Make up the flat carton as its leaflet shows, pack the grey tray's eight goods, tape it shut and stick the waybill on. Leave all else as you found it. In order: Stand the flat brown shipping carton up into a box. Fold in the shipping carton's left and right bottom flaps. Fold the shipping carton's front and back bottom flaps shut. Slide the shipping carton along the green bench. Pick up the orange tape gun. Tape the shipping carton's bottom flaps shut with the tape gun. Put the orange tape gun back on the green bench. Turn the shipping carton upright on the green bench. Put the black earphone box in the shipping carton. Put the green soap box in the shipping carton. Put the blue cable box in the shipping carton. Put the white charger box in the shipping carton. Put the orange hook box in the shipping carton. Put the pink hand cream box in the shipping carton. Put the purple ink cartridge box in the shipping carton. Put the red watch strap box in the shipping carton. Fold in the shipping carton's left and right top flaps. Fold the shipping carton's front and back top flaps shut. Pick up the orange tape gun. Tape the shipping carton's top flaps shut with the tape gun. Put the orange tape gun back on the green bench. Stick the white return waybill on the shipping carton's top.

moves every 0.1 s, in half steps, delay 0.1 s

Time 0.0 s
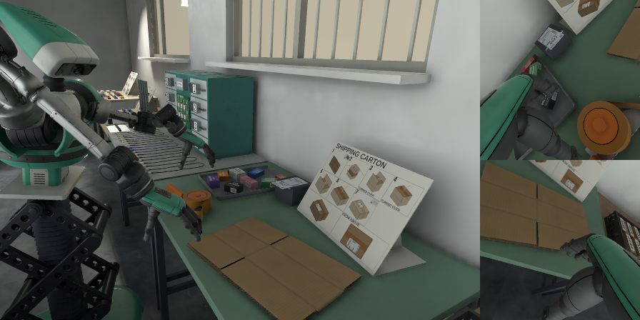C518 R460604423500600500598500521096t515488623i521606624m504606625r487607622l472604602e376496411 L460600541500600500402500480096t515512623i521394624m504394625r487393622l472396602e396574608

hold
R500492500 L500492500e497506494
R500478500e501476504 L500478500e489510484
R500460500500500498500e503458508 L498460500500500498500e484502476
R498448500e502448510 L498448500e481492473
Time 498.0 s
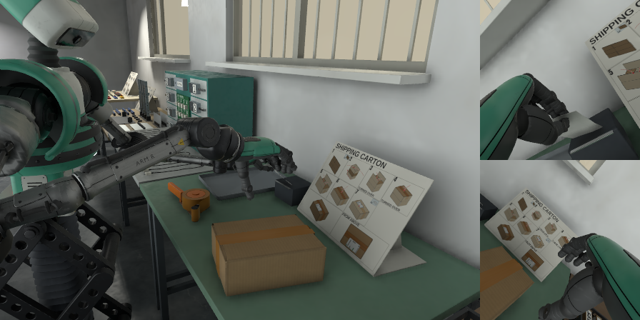C518 R514563410533591526571458556080t515498625i521593625m504594625r487594621l471594607e420546328 L532599542567564537444577469000t515460623i521450625m504446624r488447621l472449609e403583539

L477456427503504494500e493510491
L483480408502506496500e500516476
L485492398502508496500e503518466
L485496398500508496500e504518462
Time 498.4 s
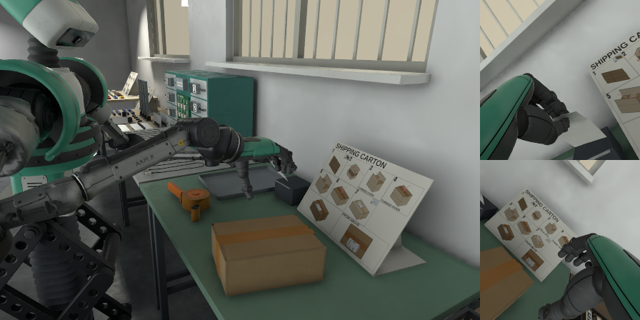C518 R514563410533591526571458556080t515498625i521593625m504594625r487594621l471594607e420546328 L527589527571560536446580473000t515460623i521450625m504446625r488447621l472450609e401585537

L483496398500508496500e506516462
L484496396502508496500
L484496396502508496500
L483496398500508496500
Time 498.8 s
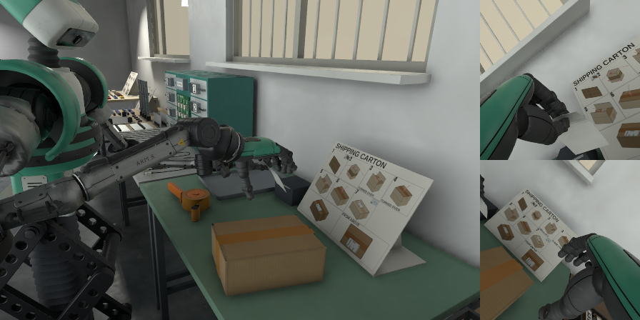C518 R514563410533591526571458556080t515498625i521593625m504594625r487594621l471594607e420546328 L524588505575558532447582477000t515460623i521450625m504446625r488447621l472450609e402589529

L483496398500508498500
L483496398502510498500t500493498i499507498m500502499l500501500e514506457
L483496398502510496500e516502457
L485496398500508496500e515502449
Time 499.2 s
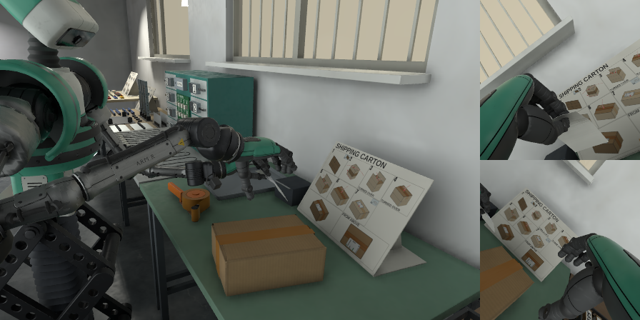C518 R514563410533591526571458556080t515498625i521593625m504594625r487594621l471594607e420546328 L520587482578556528447583481000t515460623i521450625m504447625r488447621l472450609e404591519

L483496398500508496500t501492498m500503499e513502445
L484496396502510496500e513500445
L487496420e510498457
L494498461500504500500t501491497i500507497
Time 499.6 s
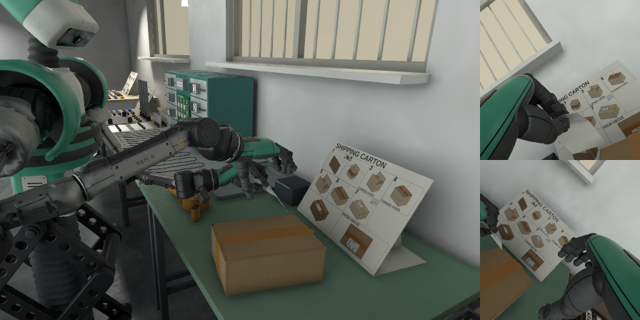C518 R514563410533591526571458556080t515498625i521593625m504594625r487594621l471594607e420546328 L517586460581553524449585486000t515461624i520450625m504447624r488447621l472451609e407591507

hold
hold
hold
hold
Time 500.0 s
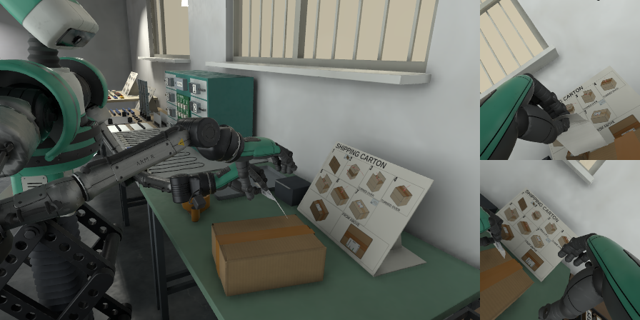C518 R514563410533591526571458556080t515498625i521593625m504594625r487594621l471594607e420546328 L516586455582553522449585487000t515461624i521450625m504447624r488447621l472451609e408591505

R513518515500486500500t500501500i500497500m500497500r500497500l502499500 L498516498t500494498i499506498r500499500
R526538527500472500500t500503500i500495500m500495500r500494500l502497501 L496532496
R535544531500468500500t500503500i500495500m500495500l501494502 L496538498
R535546537500468500500t500503500i500495500m500495500r500494500l500491501 L494536497t501494498
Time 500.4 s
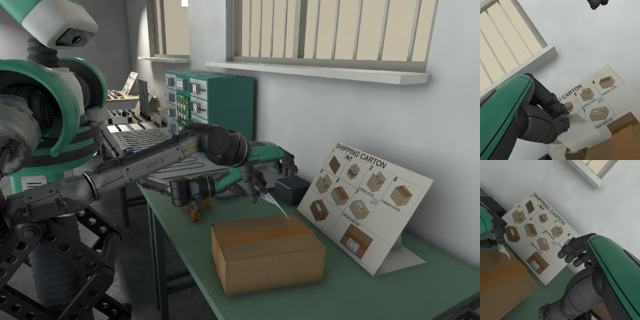C518 R516567413530591529565458563076t515499625i521591625m504591625r487591621l472593608e424544329 L516590454582553522448585487000t514461624i521450625m504448624r488447621l472451609e407591504

R532546541500466498500t500503500i500495500m500495500r500495500 L490534497
R530544539500466498500t500503500i500495500m500495500r500495500l500496500 L486530497
R530544539500466498500t500503500i500495500m500495500r500495500l500495500 L482528496500500502500
R531544537500466498500t500503500i500495500m500495500r500495500l500494500 L482528496
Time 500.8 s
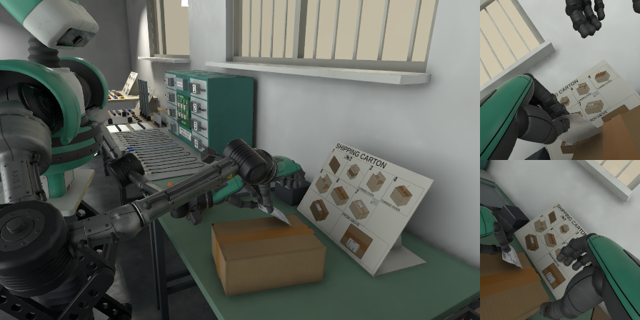C518 R523577422522591536548458577066t515503625i521584625m504585625r487584621l473584609e434560341 L514597453582553522448585487000t514461624i520451625m504448624r488447621l472451609e405592504

R533544537500468498500t500503500i500495500m500495500r500495500 L484528497498498504500
R533544537500468500500t500503500i500495500m500495500r500495500l500495500 L486528497497498506500
R533544537500468500500t500503500i500495500m500495500r500495500l500494500 L484528497497500508500
R535544535498468498500t500503500i500495500m500495500r500495500 L484530497497502512500
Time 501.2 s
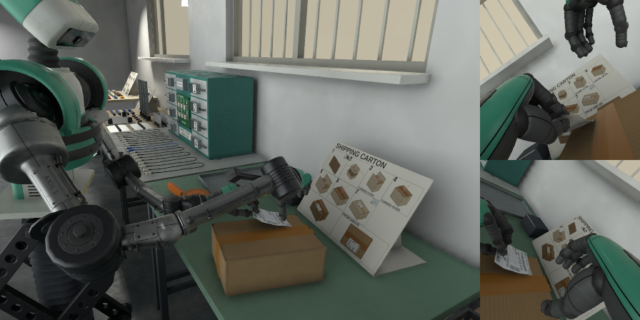C518 R529586429513591540529458586057t515506625i521579625m504579625r487578621l472578609e446566356 L511603453580555522447583485000t514461624i520451625m504448624r488447621l472451609e402594503

R535544535498468498500t500504500i500495500m500495500r500495500l500495500 L486528497497500514500
R531540533498470498500t500504500i500495500m500495500r500495500l500495500 L488526497497500514500
R518524520498482498500t500505500i500495500m500495500r500495500l500495500 L492516499
R507508507500494500500t500506500i500495500m500495500r500495500l500495500 L496504500
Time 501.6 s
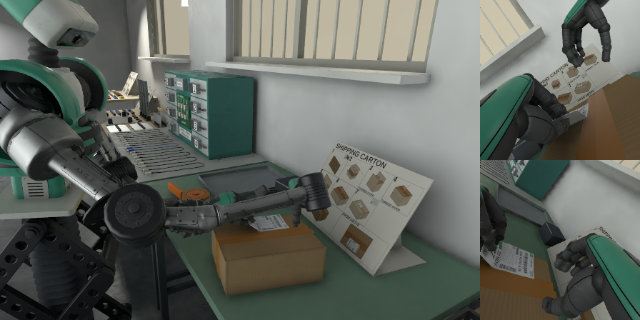C518 R536597438502590543504457590045t515511625i521571625m504572625r487571621l472570609e458564375 L507610452575563520439577484000t514461624i520451625m504448624r488447621l472451609e400595503

Rt500507500i500495500m500495500r500495500l500495500 Lt501492498r500499500
Rt500507500i500495500m500495500r500495500l500495500
Rt500507500i500495500m500495500r500495500l500495500
Rt500507500i500495500m500495500r500495500l500495500 Lt501491497
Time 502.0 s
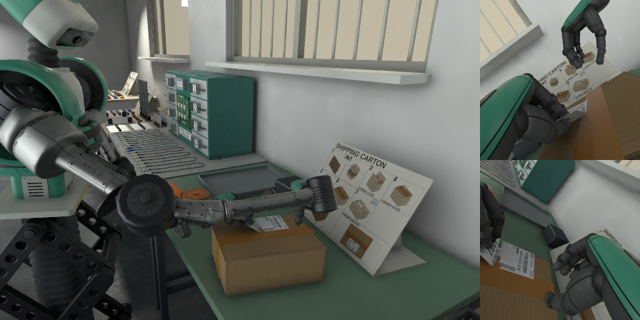C518 R537598439501590543502457590031t515519625i521565625m504565625r487565621l472563609e460562377 L506611452574564520438577484000t514461624i520450625m504448624r488446621l472451609e399595503

Rt500507500i500495500m500495500r500495500l500495500 Lm501502499
R500500498t500507500i500495500m500495500r500495500l500495500 Li500507498
Rt500507500i500495500m500495500r500495500l500495500
Rt500507500i500495500m499495500r500495500l501496500 Lt501490497m500502499l501501500
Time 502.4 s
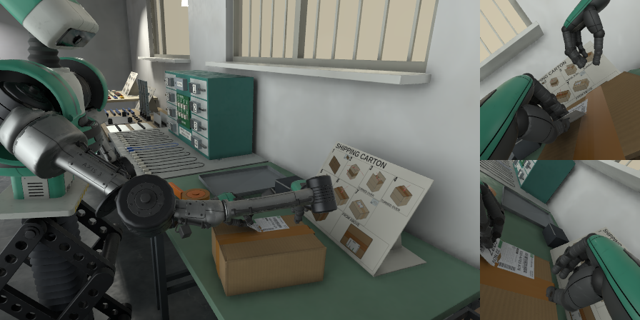C518 R537599439501590543502457590016t515527625i521559625m504559625r487558621l472557609e460562377 L507611452574564520438577483000t514461624i521450625m504449624r488446621l472450609e399595503

Rt499507500i500494500m499495500r500495500
Rt499507500i500495500m500495500r500496500
R495506516t500507500 Lt502488496
R484520547t500507499
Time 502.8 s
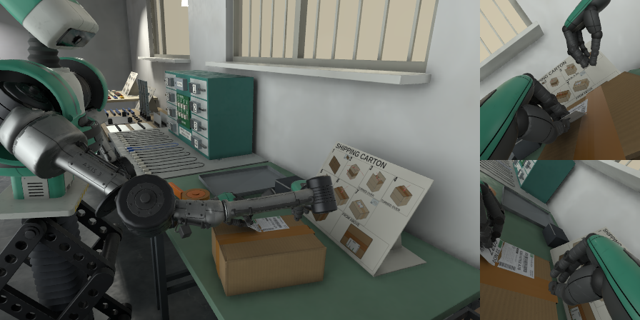C518 R537599439501590543502457590002t515536625i521552626m504553626r487552622l473553609e460562377 L507611452574564520438577483000t514462624i521451625m504449624r488446621l473451610e399595503

R475532570t501510497i500495498m500497499
R473536572t503523491i499487495m500494497 L500500500
R476538560t504528486i498484493m501492496
R478538542t502517493i499489496m501496498
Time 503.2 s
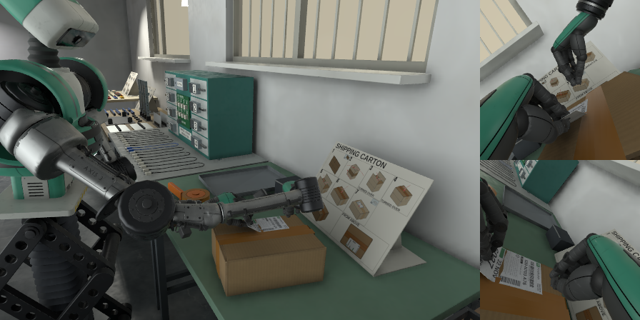C518 R532605451501591542502458591000t515543624i521551626m504549625r487551622l473553609e458567381 L507611452574564520438577483000t515462624i521451625m504449624r488446621l473451610e399595503

R484538525t501505498i497495498m500499499e491512505
R491534513t500495501i496502500m499501500
R495528506t500496501
R498524502t501499500
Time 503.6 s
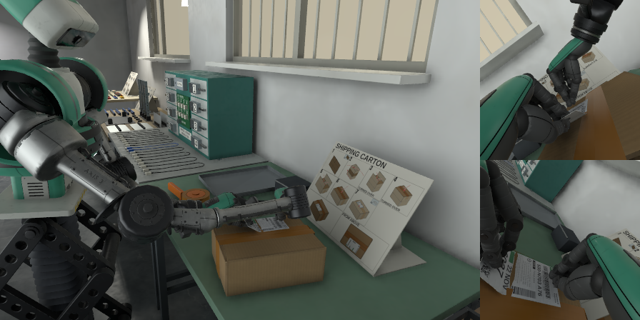C518 R529612458501591543502457590000t513544623i522550625m504550625r487551622l473553609e456570384 L507611452574564520438577483000t514462624i521451625m504449624r488446621l473451610e399595503

R500520500t501500500
R500520500498500500500t502512494i500493497m500496498
Rt504525486i499485493m500492496
R500516502t506532478i498480489m501489494
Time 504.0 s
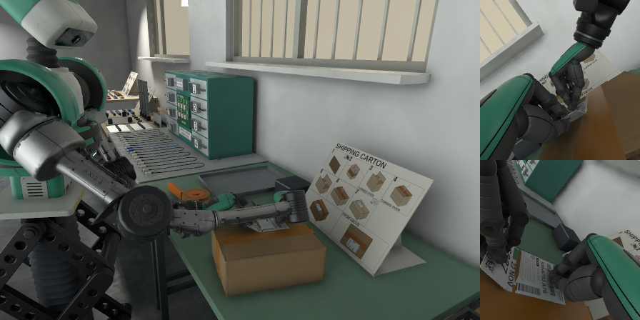C518 R529614458501590543502457590000t513547621i522550625m503551625r487551622l473553609e456570384 L506611452574564520438577484000t515462624i521451625m504449624r488446621l473451610e399595503

Rt507531479
Rt510531480 L500498500500500504500t501494498i499503499m500501500
Ri501482490 L498492500497500510500t500499500i500501500m500501500
Rt509530481 L488488497497500514500t500501500i500499500m500499500r500499500l500499500
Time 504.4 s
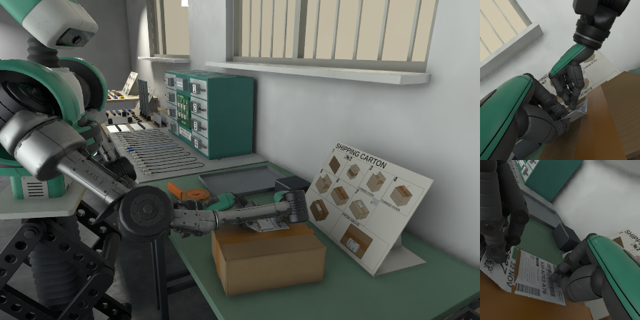C518 R529614459501590543502457590000t510549620i519547624m501551625r487551622l473553609e456571385 L506611452574565520437576483000t515462624i521451625m504449624r488446621l473451610e399595503

Rt509530481 L467488491497500512500t500502500i500498501m500498500r500498500l500498500e484504502
L447480485497500508500i500497501m500497500r500497500l500497500
L435468482497500510500t499501499i500495501m500496500r500497500l500496500
Rt507527483i499484491 L433450486497500516500t499506499i500488501m500491501r500492500l499488501
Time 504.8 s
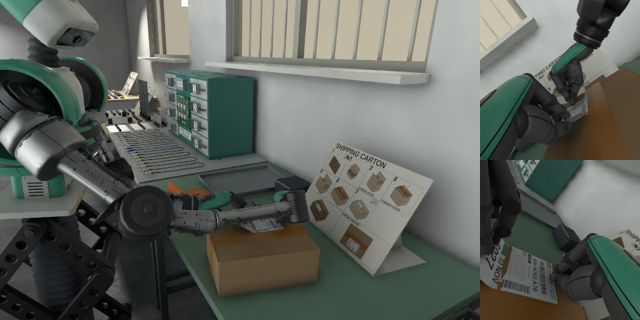C518 R529614459501590543502457590000t512551620i520546624m501551625r487551622l473553609e456570385 L501609451568571519432570481002t515466625i521451625m504448624r488444621l473449609e396596503

Rt506520488i500488494m503491496 L440428494494502522500t500508499i500486501r500493501l499488500
R502512498t504512493i501492497m503493497 L454422522494504524500t500508499i500488500r500497501l500493500
R502510498t503505497i503497500m503495499 L476442562496510520500i500496499l500496499e486504543
R500508500t502497500i504502501m502497500 L489462593499514514500m500499500e485500577
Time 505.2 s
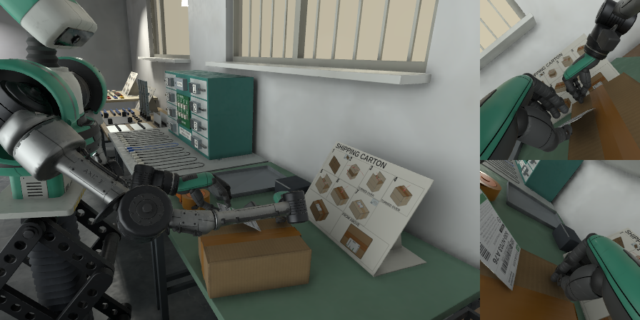C518 R529615458501590543502457590000t511550620i519547624m502552625r487551622l473553609e456570385 L488595450558580515422560480019t515472624i521437626m504439625r488436622l472438610e389598502

R498506500t500493501i500504501m501498500 L496474608499514508500e479494592
Rt499495501 L496478610499514506500l500499500e475486598
R498504498i501504502m500499500 L498480608501516506500t500499501e472478602
R498502498t500497501 L498480606501516506500e472468602
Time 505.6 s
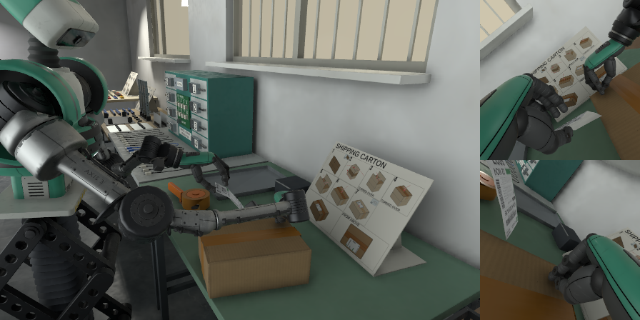C518 R529614458501590543502457590000t512546620i522546624m503551626r487551622l473553609e456571384 L486589472553585508416553488021t515474623i521438625m504438625r488438622l472435609e385596521

R498500498i502504501 L498482606499514506500t501498501e468456603
R498498498t499496500 L498482608499514506500e464444605
L498480608500516504500t501498500
R500496500 L498482606499516506500t500498500
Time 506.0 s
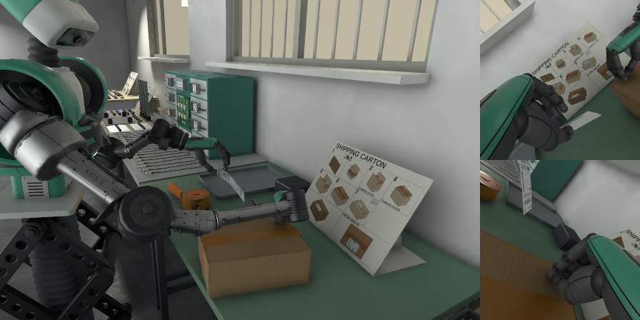C518 R529614458501591542502458591000t513545620i524551626m503551626r487551622l473553609e456570384 L485585495549587503413549498020t515472625i521438625m504438625r488438622l472435609e378587544

R500494500i499499500 L498482606499514506500
R500492500t499504499i498496499m500498499 L498482608499514506500
R500494500t498490502i498501500m500501500 L498482608499516506500
R500494500t498492502 L498482606499516506500
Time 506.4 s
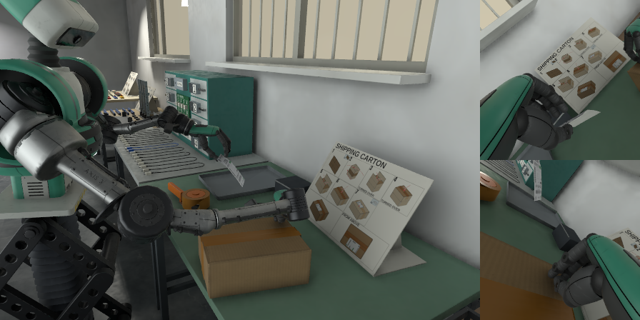C518 R529613458501591542502458591000t513544620i524550626m503550626r487551622l473553609e456570384 L485581518546589497412546509018t516471625i521438625m504438625r488438622l472435609e369568563

R500494500t499493502 L496482606499516506500t499500500e473342556
Rt501496501i500501500 L498482586499512506500e484352539
Rt502498501i500499500m500499500 L500488544
Rt502499501i499499500 L501496512
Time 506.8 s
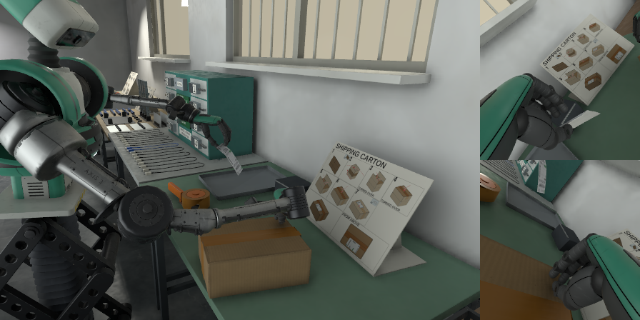C518 R529612458501591542502458591001t511536622i522552626m503551626r487551622l473553609e456570384 L484578539542591492411542519018t515470625i521438625m504438625r488438622l472435609e363537575

Rt501500501 Lt500501500
Rt501501501
hold
Rt501502501m501500500
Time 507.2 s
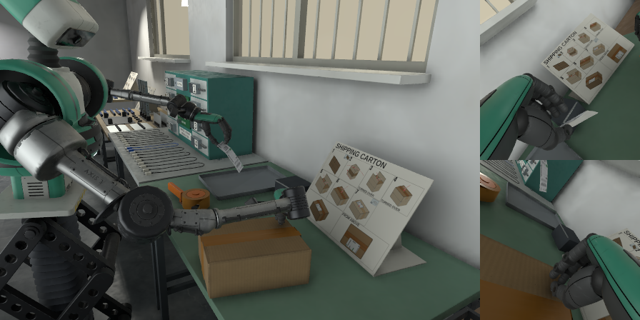C518 R529612458501591542502458591001t513535623i522551626m503551626r487551622l473553609e456570384 L484577541541591492411542519018t515471625i521438625m504438625r488438622l472435609e363534575

Rt501503501 Lt500500499
Rt501503501
Rt501505501
Rt501505500 Lt501500500
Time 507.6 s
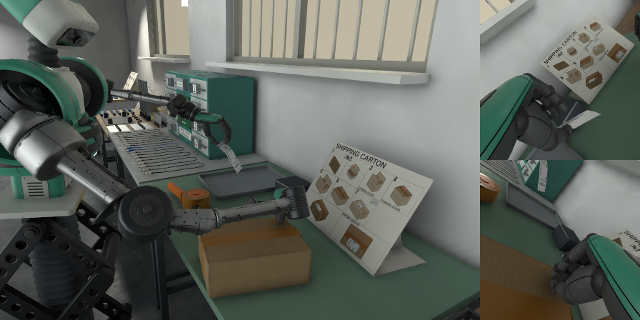C518 R529612458501591542502458591000t514538624i521551626m504551626r487551622l473553609e456570384 L484577541541591492411542519018t515471624i521438625m504438625r488438622l472435609e363534575

Rt502515494i499492496m500496497
Rt503523489i498487494m500494496
Rt505531483i498482491m501491495
Rt504523489i498485494m501494497 Lt500500501
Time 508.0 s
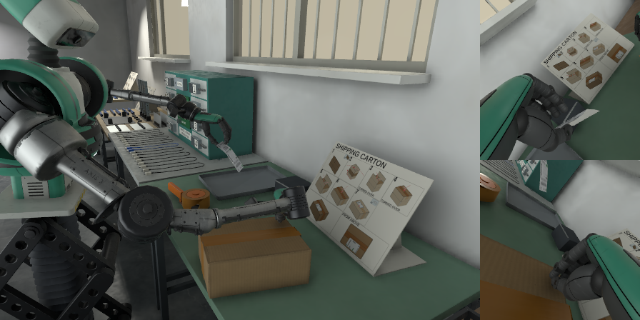C518 R529612458501591542502458591000t514544623i521551625m504549624r487551622l473553609e456570384 L484577541541591492411542519018t515471624i521438625m504438625r488438622l472435609e363534575

Rt503513493i500490496m500496498
R500490500t501504497i500495498m499498499 Lt500501500i500505500m500504500r500505500l500505500
R498474500t500498500i499499500m499500501
R498462500t500499500 Li500506500m500504501r500505500l500505500
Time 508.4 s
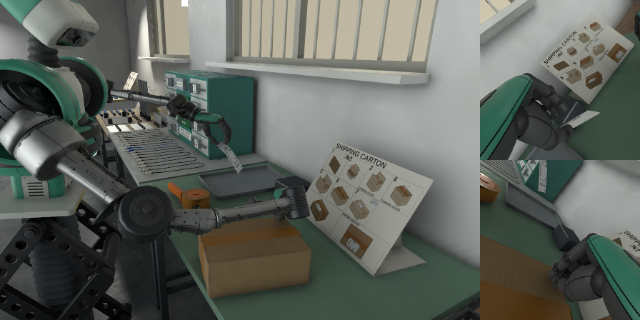C518 R529612458501591542502458591000t514544622i523550625m504549624r487551622l473553609e456570383 L484577541541591492411542519018t515471625i521439626m504439625r488439622l472436609e363534575

R498458500i499499500 Li500506500m500504500r500505500l500505500
R500456498 Li500506500m500505500r500505500l500505500
R500458500m500500499 Li500505500m500505500r500505500l500505500
R500466500 Lm500505500
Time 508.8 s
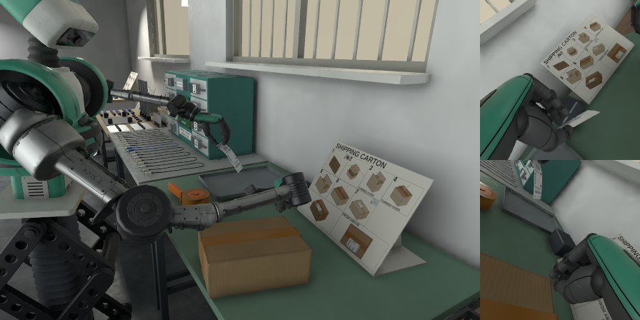C518 R529603458501591542502458591000t514542623i522551626m503550626r487551622l473553609e456569381 L484577541541591492411542519012t515472624i521446626m504445625r488446622l472444609e363534575

R500482500i500498499 Lt500495499i500503498m500499499r500505500l500505500
Rm501499500 Lt500491498i500504498m500499499
Lt501488498i500504498m500500499
hold
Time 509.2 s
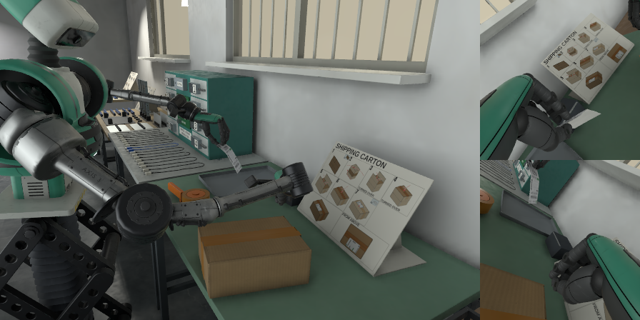C518 R529599458501591542502458591000t514542623i522550625m504550625r487551622l473553609e457568380 L484577541541591492411542519004t515468623i521451624m504447625r488451622l472449609e363534575

Lt500494499i499504499m500502500r500501500l500501500
Lt500495499i499506498m500503500
R498500496t501502500 L503502484500500498500i499507498
R499500490 L515508451498498496500t501494498m500503499
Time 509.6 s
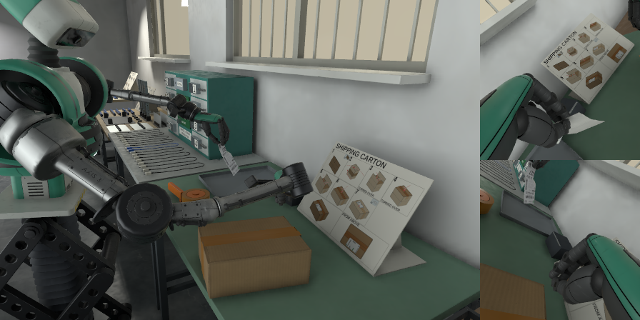C518 R529599458501591542502458591000t514541623i522550625m504550625r487551622l473553609e457568380 L484577541541591492411542519000t515463623i521452625m504449625r488452622l472450609e363534575

R497500486 L523514422499496494500t501492498i500507497
R498498484 L529514404501494492500
R500500482 L530514398501492490500
R500500482 L528514394501490488500
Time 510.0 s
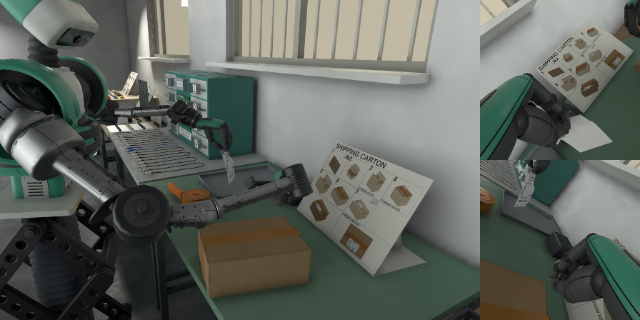C518 R528599456501591542502458591000t514542623i522551625m504550625r487551622l473553609e456568378 L489580527545589493412545516000t515463623i522453625m504450625r488453622l472451609e369559569

R498500482 L526514396499488486500
R496498484 L524514396500488484500
R496498484t501502499 L522516396502486482500
R498500482 L520516395502482478500
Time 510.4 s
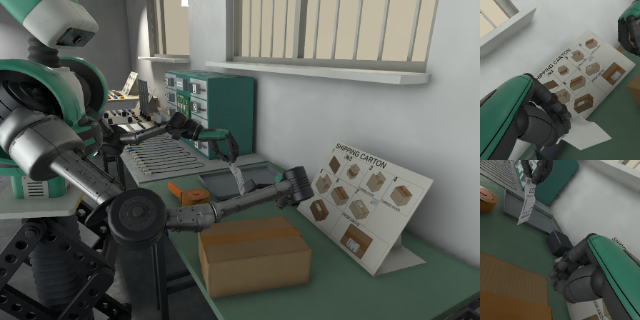C518 R528599452501591542502458591000t514542623i522551625m504550625r487551622l473553609e455568376 L495583504553584496416554509000t515463623i522453625m504450625r488453622l472451609e379582550

R498500482 L520516393500480474500t501493498
R498500482i499498499 L518516393501478472500t501492497e502552368
R498500484 L516516393503478472500e516528395
R498500484 L516516393503478472500i498507497e537510425
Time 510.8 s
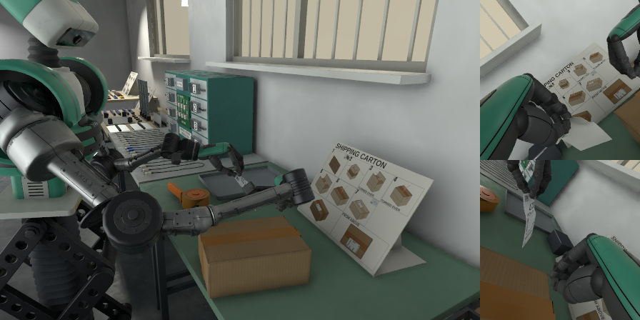C518 R528599448501591542502458591000t514542623i522551625m504550625r487551622l473553609e454569373 L500586481567574505426567498000t515463623i522453625m504450625r488453622l472451609e382596523

R500498484 L516514393503478472500e547500432
R498500482 L512522395503480472500t501493498i498506498m500502500e542498422
R498500480 L505532402502482476500t501492498i499507498r500502499e530494418
R496500474 L482556430501490486500e507498448
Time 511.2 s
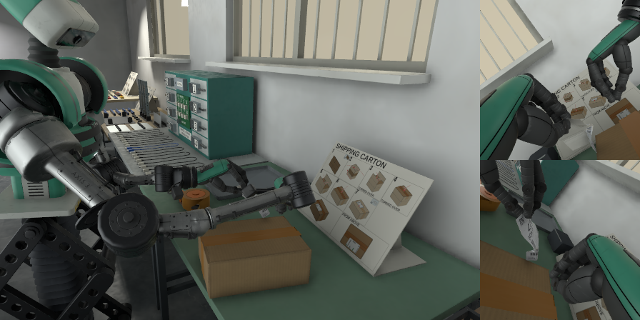C518 R527599444501591542502458591000t514542623i521551625m504550625r487551622l473553609e453569371 L503590459579559518442581489000t515463623i521453625m504450625r488453622l472451609e390597506

R497498472 L463574464498496500500i499508497
R494500473 L455584488495500514500t501490497m500503499
R496498478 L460574494494500524500t501493498i499505498m500502499
R497500486 L476544496496500518500t502495499m500501500
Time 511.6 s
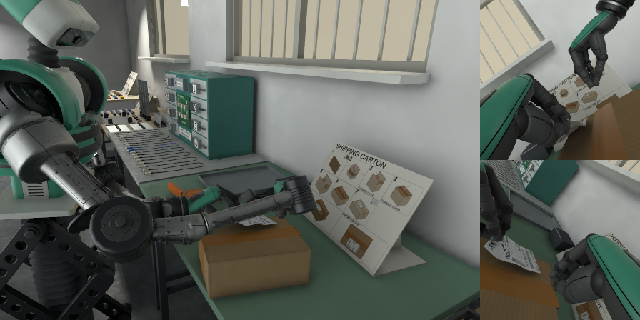C518 R526599438501591542502458591000t514542623i521551625m504550625r487551622l473553609e452569368 L497605448579558521444582485000t515463623i520453624m504452625r488454621l472451609e388598499

L494514497t502494499
Lt502492498
L502500500500500502500
hold
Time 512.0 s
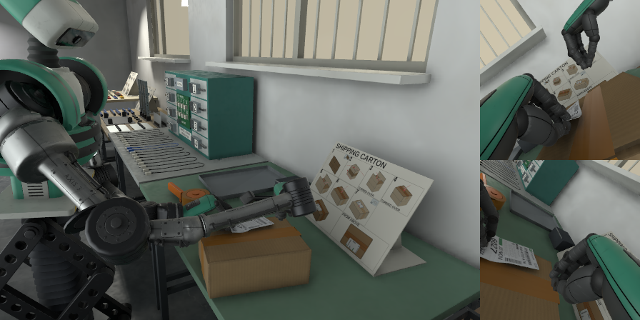C518 R526599436501591542502458591000t514542623i521551625m504550625r487551622l473553609e451568367 L494611448574564520438577484000t515464624i520453625m504452625r488454621l472451609e386598498

R500498500
hold
hold
L510478503503500488500
